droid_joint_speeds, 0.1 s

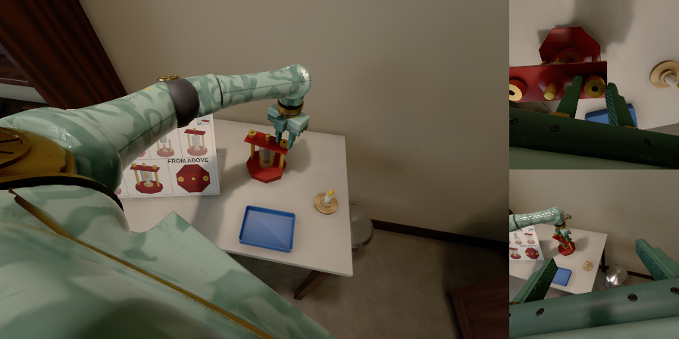R joints 86 67 -30 129 -106 92 -10, 375 -203 1448, 62 60 -50, 74 -67 11, 110. L joints 65 32 -71 63 98 -100 -125, 550 267 964, -1 0 -100, -8 -100 0, 34. Torso joints 459. Base. Head 37 53. Camera 91 44 1488, 48 36 -80, 60 -80 0

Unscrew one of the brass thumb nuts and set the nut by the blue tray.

[-0.01, 0.01, 0.00, 0.00, 0.00, -0.01, -0.01, 0.00, -0.06, -0.01, 0.13, 0.00, -0.06, -0.04, -1.94, 0.69, 0.000, 0.000, 0.000, 0.00, 0.00, 0.00]
